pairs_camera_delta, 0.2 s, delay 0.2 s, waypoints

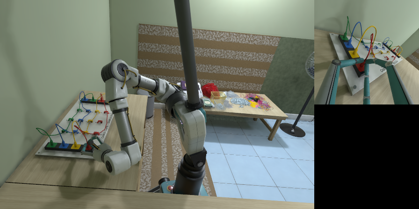R -342 196 962, -64 -11 76, 76 -27 60, 4, tips 0 -16 198, 3 0 199, -5 3 199. Base. Camera 732, 8 -87 -49

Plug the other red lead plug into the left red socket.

position x=+1 y=+8 z=+6 rotation rx=+0.0 ry=+0.7 rz=-1.0 grip=-3 thumb thumb_x=+0 thumb_y=+6 thumb_z=-1 index index_x=-10 index_y=-3 index_z=-3 middle middle_x=+7 middle_y=-5 middle_z=-3 | base forward=+0 left=+0 turn_left=+0.0
